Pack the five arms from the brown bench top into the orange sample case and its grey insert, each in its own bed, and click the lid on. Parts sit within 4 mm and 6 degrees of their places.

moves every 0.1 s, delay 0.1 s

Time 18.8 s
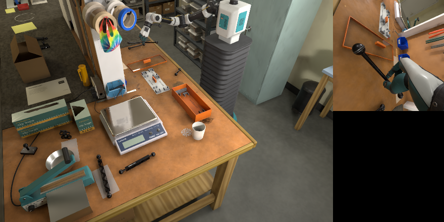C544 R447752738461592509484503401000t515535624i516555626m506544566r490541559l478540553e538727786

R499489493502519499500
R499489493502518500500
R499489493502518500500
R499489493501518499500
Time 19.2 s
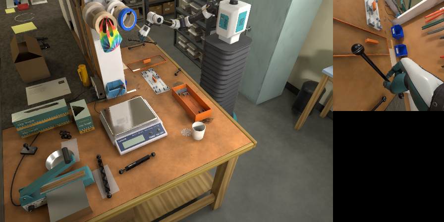C544 R446748736466592521459505409000t515535624i516555626m506544566r490541559l478540553e537732778

R499489494501518499500
R498490495502517499500
R500493496502511500500
R501496497
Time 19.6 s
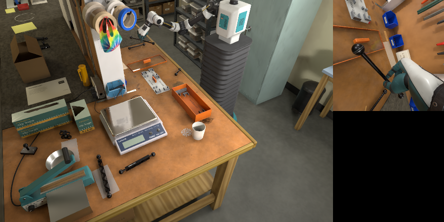C544 R445746735473592529440507421000t515535624i516556626m506544566r490541559l478540553e536734768

Rt502506499
R502497500500500500500
hold
hold
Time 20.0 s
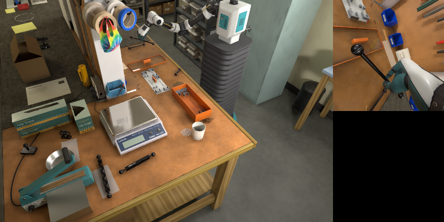C544 R445745735474592529439508421000t516535625i516555626m506544566r490541559l478540553e536735767

R501498500 B500500503
B501501513
B502504528
B502506542
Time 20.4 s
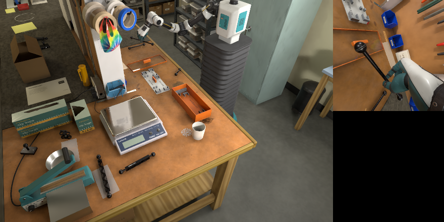C544 R445745728472592528442507419000t516535625i516555626m506544566r490541559l478540553e534734763

Rt500507498i501494498 B503508554
B503509564
B504511571
B504511574
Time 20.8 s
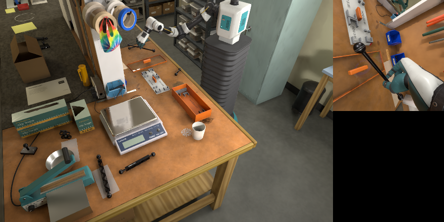C544 R448745684467592522460508408000t516535625i516555626m506544566r490541559l478540553e529735742

B504511575
B503511573
B503510568
B503508559
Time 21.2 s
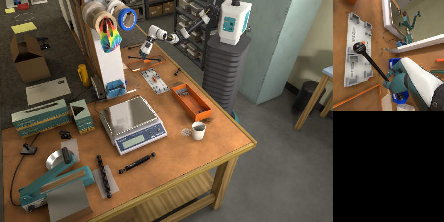C544 R460745644463592515480508402000t516535625i516555626m506544566r490541559l478540553e527735716

B503507548
R501498501 B502505534
B501503520
hold
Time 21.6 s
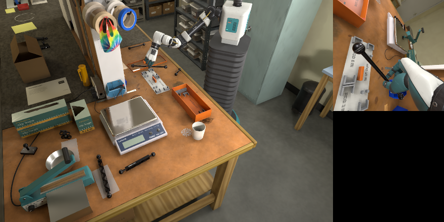C544 R468745628462592512489508401000t516535625i516556626m506544566r490541559l478540553e528734703

hold
hold
hold
hold
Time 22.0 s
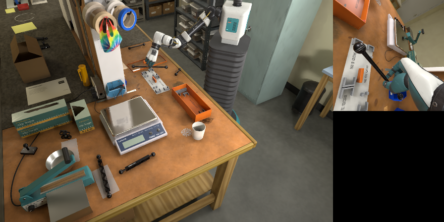C544 R467745628462592511489507401000t516535625i516556626m506544566r490541559l478540553e529734703

R502501498501508500500
R501505497501516500500
R501508495501519500500
R501507496502519500500
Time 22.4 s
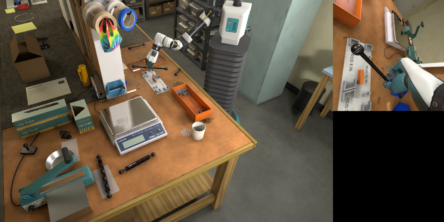C544 R467748627465592518472509404000t515535625i516556626m506544566r490541559l478540553e533737697

R502507496502520500500
R501507496502520501500
R501508496502520501500
R501507496502519501500
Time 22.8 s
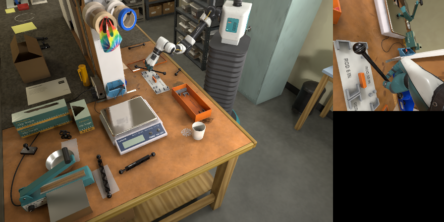C544 R467752626472591530446511416000t515535625i516556626m506544566r490541559l478540553e539737687

R501507496501519500500
R501507496501519500500
R501507496502519500500
R501507496502520501500
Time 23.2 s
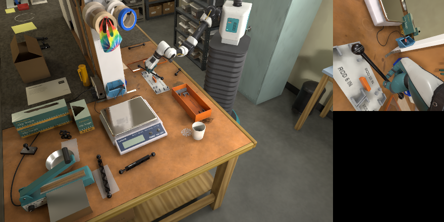C544 R468756624482591538426513434000t515535625i516556626m506544566r490541559l478540553e543735678

R501507497502519501500
R501506497502518501500
R501503498501511500500
hold
